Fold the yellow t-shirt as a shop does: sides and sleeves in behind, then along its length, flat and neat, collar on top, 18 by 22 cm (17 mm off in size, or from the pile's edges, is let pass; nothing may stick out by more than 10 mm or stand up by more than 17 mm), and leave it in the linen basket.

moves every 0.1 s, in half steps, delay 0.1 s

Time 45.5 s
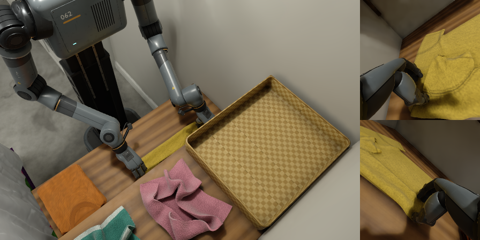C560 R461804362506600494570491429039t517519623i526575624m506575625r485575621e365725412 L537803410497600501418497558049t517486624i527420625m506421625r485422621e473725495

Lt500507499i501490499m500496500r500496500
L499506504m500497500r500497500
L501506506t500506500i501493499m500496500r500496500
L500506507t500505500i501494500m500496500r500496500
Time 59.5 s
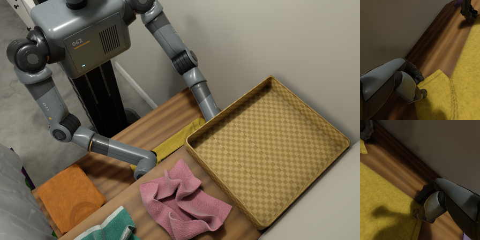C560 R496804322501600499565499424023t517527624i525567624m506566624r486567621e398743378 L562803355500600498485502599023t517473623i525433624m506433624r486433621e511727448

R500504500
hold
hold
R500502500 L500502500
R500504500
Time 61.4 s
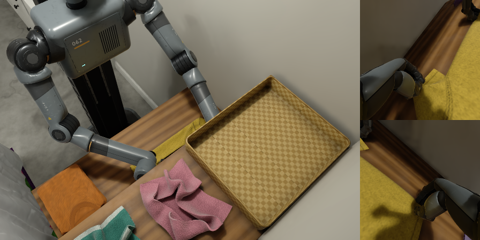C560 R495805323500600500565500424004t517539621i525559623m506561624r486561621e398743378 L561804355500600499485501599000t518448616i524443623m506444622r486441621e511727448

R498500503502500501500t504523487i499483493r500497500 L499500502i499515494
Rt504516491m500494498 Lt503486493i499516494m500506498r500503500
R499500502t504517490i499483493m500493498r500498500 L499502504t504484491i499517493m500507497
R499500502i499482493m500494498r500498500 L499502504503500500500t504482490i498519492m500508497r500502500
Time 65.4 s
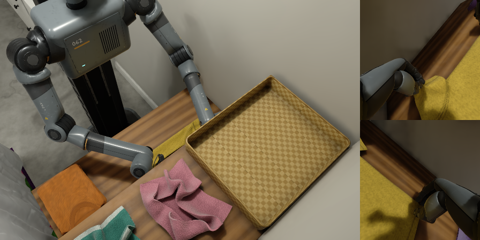C560 R493800325502600496565495424019t516529623i525565626m506564625r486564621e393744379 L558791361506600492469509594000t517448618i524444624m506446623r487450621e508738467

R501504498503500502500t501495501i500505499m500505500r499506500
R501504498t501498500i500502499m500502499r500502500
R501508498502500501500t500496500i500504500m500504500r500504500
R500510500i500502500
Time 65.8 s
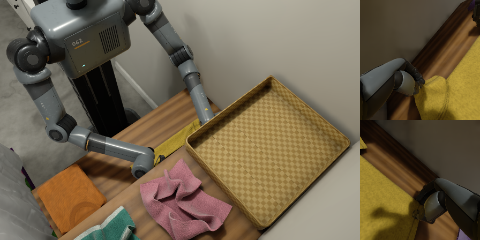C560 R494801325501600498565498424028t517525624i526569625m506569624r485569621e395744378 L558791361506600492469509594000t517448618i524444624m506446623r487450621e508738467

R500512500t500496500i500503500m500504500r500504500
R500512500m500502500r500502500
R500512500
R500510500
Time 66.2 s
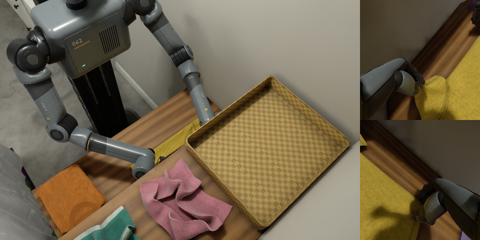C560 R494803324501600499565499424035t517521624i526572625m506573625r485573621e395744379 L558791361506600492469509594000t517448618i524444624m506446623r487450621e508738467

R500510500
R500506500
R500504500
hold
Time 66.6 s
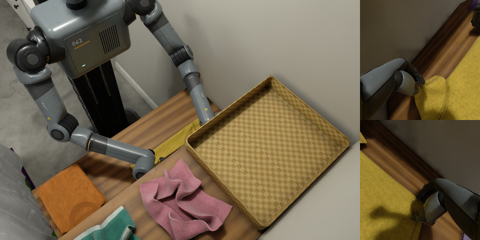C560 R494805324501600499565499424036t517520624i526573625m506573625r485573621e396744379 L558791361506600492469509594000t517448618i524444624m506446623r487450621e508738467

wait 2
R499504502t500503500i500499500m500499500r500496500
R498504503t501509498i500496499m500498499r501494500
Rt501517496i499491498m500495498
R496502502t502526493i499486497m500492498
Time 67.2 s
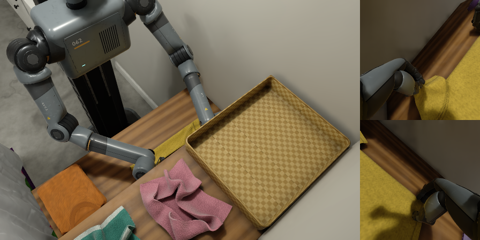C560 R494805325500600499565499424025t517528622i526568624m506571624r486568621e396744379 L557791361506600492469509594000t517448618i524444624m506446623r487450621e508738467

R498502503t503530489i499483495m500490497r500498500
R498500503t503523491i499486496m500491498r500497500
Rt502511496i499491498m500494499r500495500
Rt501506498i499493498m500496500r500495500
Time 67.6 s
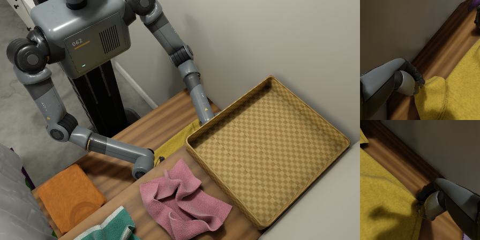C560 R493805325501600499565499424000t518545618i525560623m506562622r486564621e395745380 L558791361506600492469509594000t517448618i524444624m506446623r487450621e508738467

R498500503t501503499i499493498r500495500
Rt500501501i500495499m500497500r500496500
R496500502t500498502i500496500m500498501r500497500
R496500502t500500501m500498500r500498500
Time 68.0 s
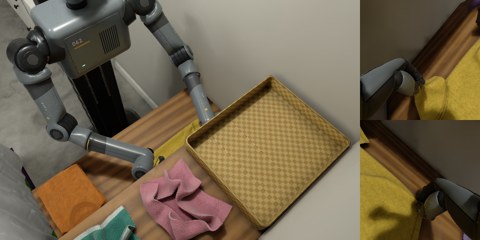C560 R493805326501600499565499424000t518544620i525560623m506561623r486559621e394745380 L558791361506600492469509594000t517448618i524444624m506446623r487450621e508738467

Rt500501500i500495499m500497500r500497500
R498500503t500503499
Rt501504499i500495498m500497499
R498502503t501507498i499493498m500496499r500499500
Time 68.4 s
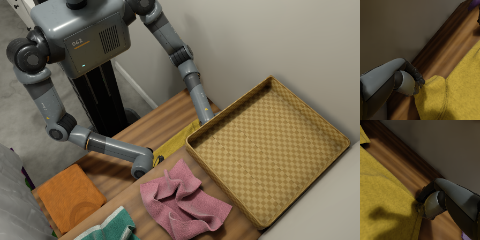C560 R492805326501600499565499424000t518543620i525559624m506560624r487556621e394745380 L558791361506600492469509594000t517448618i524444624m506446623r487450621e508738467

R498502503t502514495i499489496m500494498
R496500502t502518491i499486494m500493497r500499500
R496502502t503523488i499482493m500491496r500498500
R498502503t504525487i498481492m500490496
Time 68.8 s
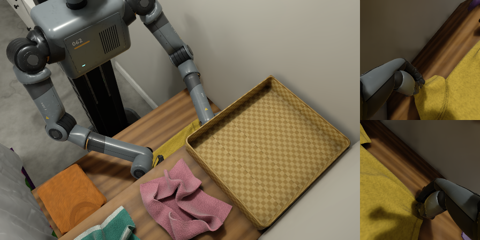C560 R492805327501600499565499424000t517545620i525559624m506558624r487555621e393745380 L558791361506600492469509594000t517448618i524444624m506446623r487450621e508738467

R498500503t504525486i498480491m500490496
Rt504525486i498479491m500490496r500499500
Rt505525485r500499500
Ri498478490
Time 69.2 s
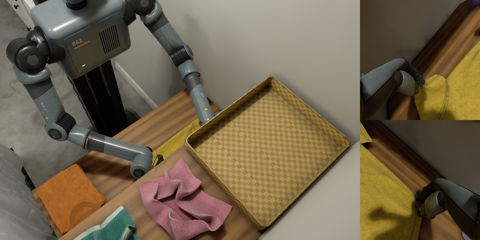C560 R491805327501600499565499424000t517546620i525558624m506557624r487554621e393745381 L558791361506600492469509594000t517448618i524444624m506446623r487450621e508738467

Rt505526485m500489495r500499500
Rr500499500
Ri498478490
Rr500499500
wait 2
R499498502498500499500 L491488509497494498500
R498494503495500496500 L484476518495488496500
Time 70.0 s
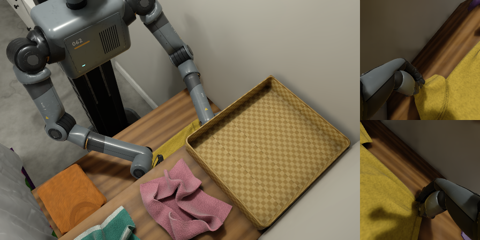C560 R491805327501600498565498424000t517546620i525558624m506557624r487552621e392746381 L557790361507599492467510594000t517448618i524444624m506446623r487450621e507739468

R498490503494500495500 L478472526494486495500
R495488504495500494500 L475470528494486495500
R496488505495500494500 L472474532494486495500
R498490503492500494500 L472478532494486495500
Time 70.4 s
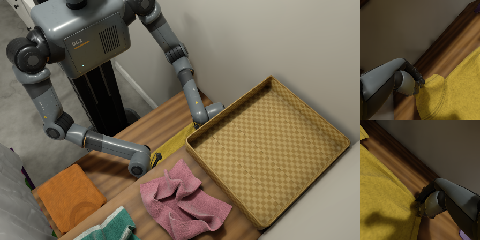C560 R491803328505600494565492424000t517546620i525558624m506557624r487552621e389747382 L552784367512599487458516589000t517448618i524444624m506446623r487450621e501744477

R496490505492500494500 L470482535494486495500
R495488506495500494500 L468484538494486495500
R494490508495498494500 L465486539492486494500
R494490508492498494500 L465490539492486494500
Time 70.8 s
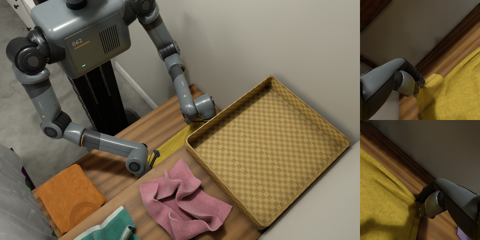C560 R490800329510599489565486425000t517546620i525558624m506557624r487552621e386748384 L545780375517597483449523583000t517448618i524444624m506446623r487450621e490749485

R493490510492500494500 L465496539495486494500e450514538
R493492510493500493500 L465500539494486495500
R491494509493500493500e480504508 L465504539494486495500
R490494510492500494500 L468508538494486495500i498521490m500509496
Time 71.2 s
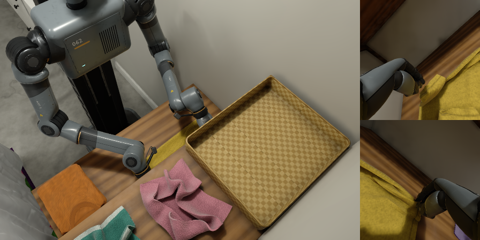C560 R489799331514598484564478426000t517546620i525558624m506557624r487552621e382749387 L538779383523595480442530576000t516447618i524444624m506448623r487450621e478752493

R492494511492500494500 L469510537494486495500
R492496511492500494500 L470514535494486495500e449498530
R493496510493500493500 L471518531494486495500r500499500e465494534
R493500510493500493500 L475522528495486494500t505478487e475494534
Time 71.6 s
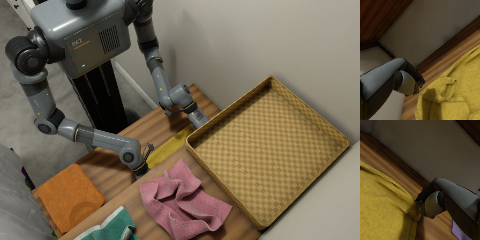C560 R487798333519596478563471428000t517546620i525558624m506557624r487552621e378750390 L531782390528593477435536567000t517447618i524444624m506448623r487450621e467752500

R493500510492500494500 L477524525494486495500e479494529
R491502509492500494500 L479524522494488495500t504484491i499518492m500507497e484494526
R491502509493500493500 L483526520495488496500t502491494i499514494m500505498e489494522
R493506510493500493500t505526485 L484526518495488496500t501498498i499509497m500502499e485496514
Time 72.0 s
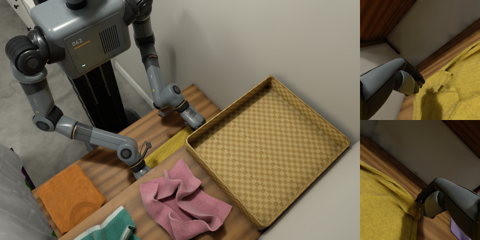C560 R485798335524593473561464430000t517547620i525558624m506557624r487552621e375751394 L527787395534591476430541559000t517448618i524444625m506448624r487449621e463750506

R495506506492500494500 L485526514494488495500t500506500i500505499m500500501e490496510
R495508506494498495500 L489526512494490495500t499511503i500501501m500498502e500496510
R496506505495498494500i498477490 L493526510495490496500i500500501e501498506
R495508504495500494500 L495526506497490498500t498508502
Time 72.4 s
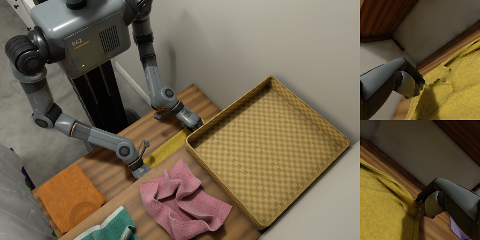C560 R485799336528591468560458432000t517547620i524558624m506557624r487552621e373752397 L525792398539589475427546551000t517455620i524444626m506447625r487449621e462750508

R495510504492500494500 L495524504497492498500
R498508503492500494500t505527485m500489495r500499500 L496522505497492498500t501488495i499509496m500503497
R498508503495500494500 L498520503497492498500t504474488i499517492m500508495
R499508502496500495500 L499516502497494498500t500509502i500502500m500502500
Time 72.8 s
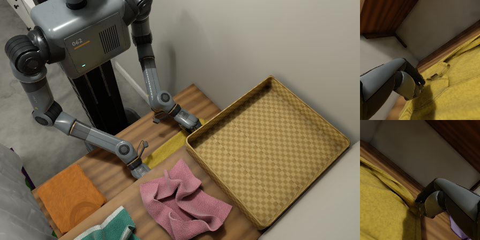C560 R484801337532588464558452435000t517547620i524558625m506557625r487551621e373752400 L524797399542587475425549545000t515454619i524448624m506447624r487449621e460750506

R500506500497500498500t505528484i498476489m500488494r500499500 L498510499t500509503m500501501
Li500500501
R500500500 Lt500504502
hold
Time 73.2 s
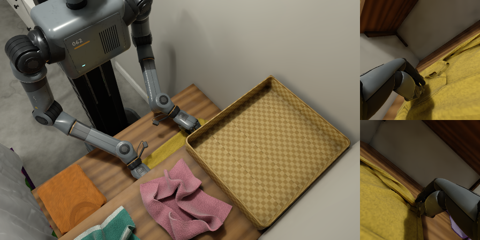C560 R484801337533587463558450435000t517547620i524558625m506557625r487550621e373752400 L524798398543587475425550544000t515463622i524447625m506448625r487449621e461750506

Lt501501501i500495500m500495500r499494500
L501498498498498499500
L502496494497496498500t501502501i501495500m500494500r499493500e512502497
L503494490498496496500t500503501i500496500m500496500r500495500
L502492487499496494500t501502501m500497500
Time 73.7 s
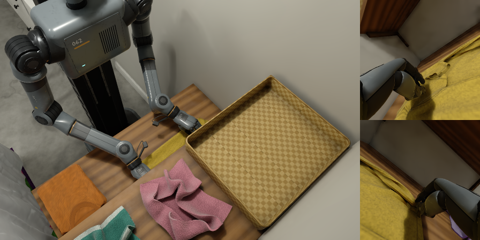C560 R484801337533587463558450435000t517547620i524558625m506557625r487550621e373752400 L524798397545586475425552542007t516465623i524442625m506442625r486442621e462751505

L502494484496494495500t501504500i500495499m500495500r500495500e509504484
L503496482496494492500t501501500i500498500m500498500r500498500e517504483
L504498481496494492500t500506500i501494500m500494500r499494500e522504479
L504500481496492492500t500502500i500498500m500498500r500498500e522504476
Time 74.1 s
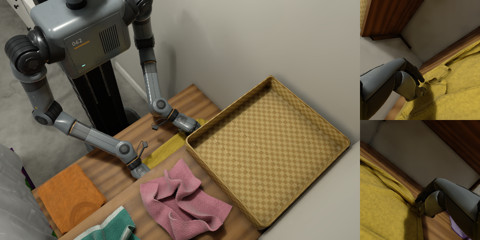C560 R484801337533587463558450435000t517547620i524558625m506557625r487550621e373752400 L525796394551582474426557537014t517468624i525438625m506438625r486437621e465752501

L504502481496492492500t500506500i501495500m500494500r499494500e520506475
L501504481497492493500t500501500i500499500m500499500r500499500e520506475
L500506483497494493500t500505500i500495500m500495500r500496500e519504477
L502506484497496493500t500502500i500498500m500499500r500499500e518502478
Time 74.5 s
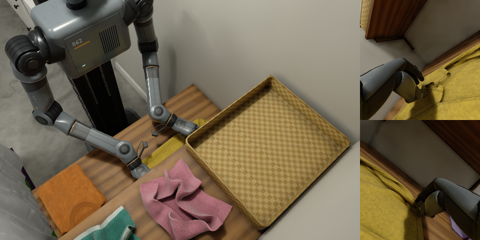C560 R484801337533587463558450435000t517547620i524558625m506557625r487550621e373752400 L525797390557579475428562531023t517473624i525434625m506434625r486433621e470753496

L504506488498496496500t500504500i500496500m500496500r500496500e511500481
L501504491500496497500m500498500
L501502496500498497500
hold
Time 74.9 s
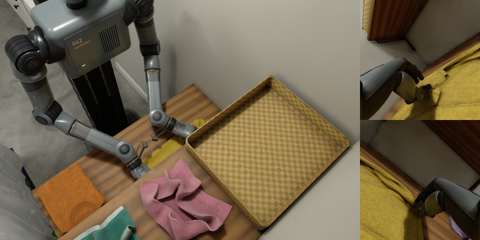C560 R484802337533587463558450435000t517547620i524558625m506557625r487550621e373752400 L526798388560577476429564529030t517476624i526430625m506430625r485430621e471753492

hold
L503502500
L504502498
L506502495
L506502495e516500494
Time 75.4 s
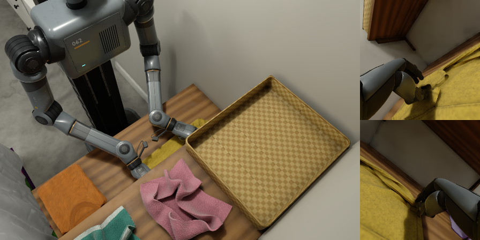C560 R484801337533587463558450435000t517547620i524558625m506557625r487550621e373752400 L527798387560577476429564529030t517476624i526430625m506430625r485429621e472753492

L507500493
L509500494
L509500494
L509500494
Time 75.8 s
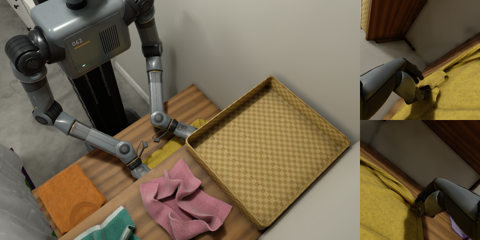C560 R484801337533587463558450435000t517547620i524558625m506557625r487550621e373752400 L529799386559577476429564529030t517476624i526430625m506430625r485429621e474753491

L509500494
L511500495
L510498497
L510498497
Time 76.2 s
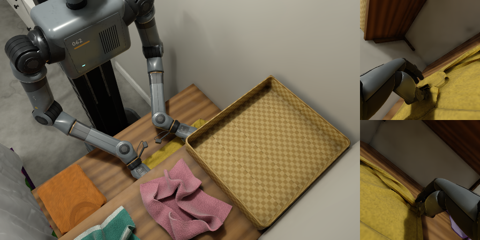C560 R484801337533587463558450435000t517547620i524558625m506557625r487550621e373752400 L531798385559577476429564529030t517476624i526430625m506430625r485429621e475753489

L510498497
L510498497
L510498497
L508498499
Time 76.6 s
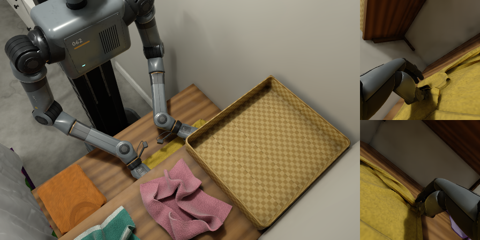C560 R484801337533587463558450435000t517547620i524558625m506557625r487550621e373752400 L533798384560577476429564529030t517476624i526430625m506430625r485429621e476753489

hold
hold
hold
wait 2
L503500500503500507500t500501500m500499500
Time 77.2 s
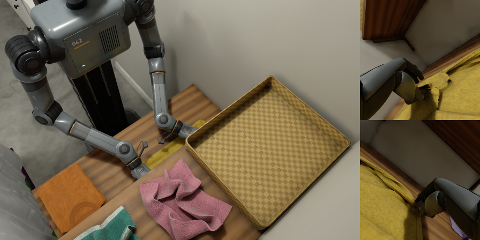C560 R484801337533587463558450435000t517547620i524558625m506557625r487550621e373752400 L533798384560577476429564529030t517476624i526430625m506430625r485429621e476753489

L504500498505502514500t500502500i500498500m500498500r500499500
L505498496506502516500
L507498497507502517500t500502500m500498500r500498500e504500501
L505500496508502520500i500499500
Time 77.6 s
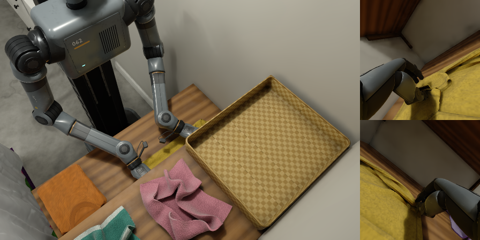C560 R484801337533587463558450435000t517547620i524558625m506557625r487550621e373752400 L534798384551583478423556532033t517478624i526428625m506428625r485429621e476753489

L508500496509502521500t500502500i500498500m500498500r500498500
L508500496511502523500t500502500r500498500e511498491
L508500496510502524500t500502500i500498500m500498500e527494493
L508502496510502524500t500502500i500498500m500498500r500498500e523496489
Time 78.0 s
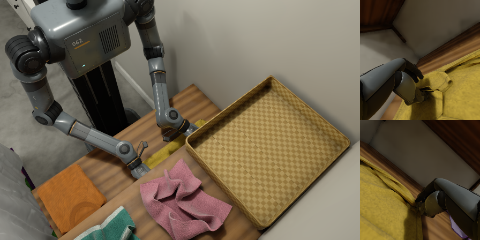C560 R484801337533587463558450435000t517547620i524558625m506557625r487550621e373752400 L535798383539591483417542536037t517480624i526427625m506426625r485426621e477753488

L509504494511504525500t500502500
L506504495511504525500t500502500r500498500
L505504496511502523500i500499500m500499500
L505504496511502523500
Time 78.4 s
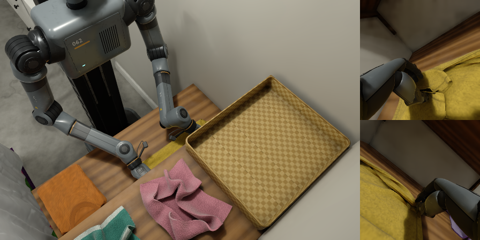C560 R484801337533587463558450435000t517547620i524558625m506557625r487550621e373752400 L536800383518598491411521541041t517482624i526425625m506425625r485424621e481752483

L504504495511502523500
L502504497509502521500
L501504498509502519500
L503502500508502516500e519494484
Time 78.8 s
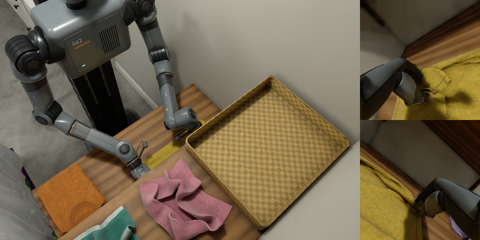C560 R484802337533587463558450435000t517547620i524558625m506557625r487550621e373752400 L537801382502600498410503543042t517482624i526424625m506424625r485424621e483751479

L504502498507502515500
Le516494494
hold
hold
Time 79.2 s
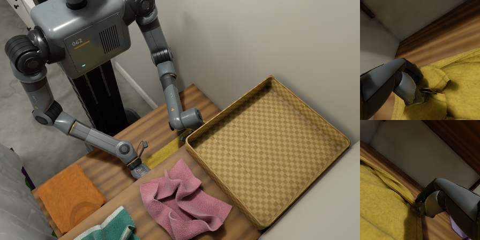C560 R484802337533587463558450435000t517547620i524558625m506557625r487550621e373752400 L537802382494600502411494544042t517482624i526424625m506424625r485424621e487750477

hold
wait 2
L497500500t500497500i500502500m500501500r500505500
L496498502500500497500t501492499i500505499m500503499r501507500
L495498504498500496500t501484497i499510498m500505498
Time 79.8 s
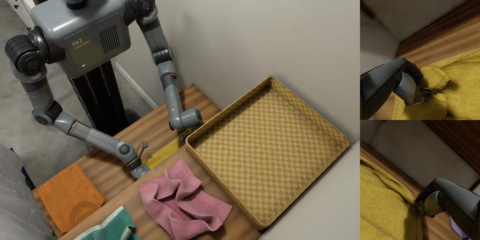C560 R484802337533587463558450435000t517547620i524558625m506557625r487550621e373752400 L537802382494600502410494544040t517481624i526425625m506424625r485426621e486750478

L495498504498500496500t502476494i499514497m500508498r500504500
L496498502498500496500t502475492i499515496m500509498r500503500
L496498502t502483495m500508499r500504500
L496500502500500497500t500495499i500505500r500505500
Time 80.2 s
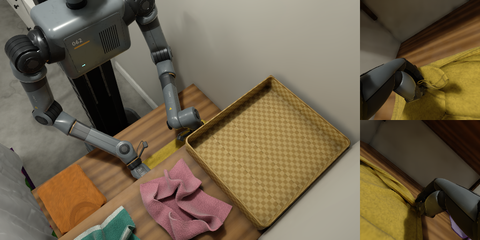C560 R484801337533587463558450435000t517547620i524558625m506557625r487550621e373752400 L536801383498600501410497544002t519456617i525441621m506434622r486432621e485751479

L495500504498500496500t500502502i500502501m500502501r500505500
L493498503498500496500t499505503i500501501m500501501r500505499
L493498503498500496500t499505502r500504499
Lt499506503i500498501m500500501r500501500
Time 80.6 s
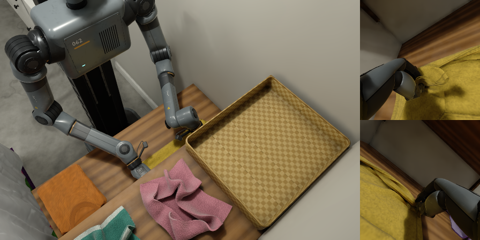C560 R484801337533587463558450435000t517547620i524558625m506557625r487550621e373752400 L535801383500600500410500544003t518458620i525441623m506437623r486438621e484751481

L496500502500500497500t499508502i500497501r500499500
L496500502498500496500t499509503i500496502m500499501r500497500
L495500504498500496500t500505502i500498501m500501501r500499500
L495498504498500496500t500499500m500501500r500504500
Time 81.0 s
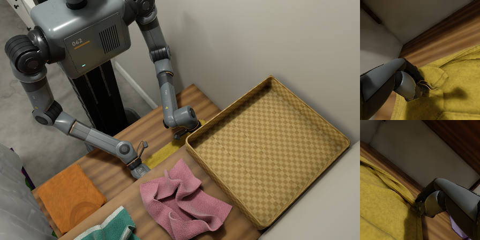C560 R484802337533587463558450435000t517547620i524558625m506557625r487550621e373752400 L534801384502600498410503544014t517467623i525438625m506436624r486437621e483751482

L495498504t501490497i500505498m500503499
L496500502500500497500t502482494i499509497m500505498r500505500
L496500502498500496500t502479492i499512496m500506498
L496500502498500496500t504474487i499515494m500508497
